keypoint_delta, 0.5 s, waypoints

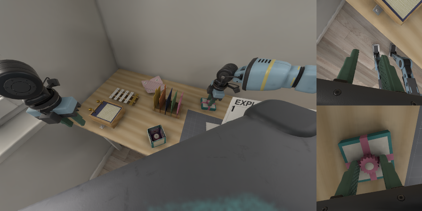R 320 508 419, -1 100 0, -16 0 -99, 36. L -317 363 193, 1 100 1, 99 -1 11, 36. Base. Head -22 53. Camera 1365, 0 79 61, 100 0 0

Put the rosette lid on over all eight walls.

R500499500498501492501501508 L500500500 E500500
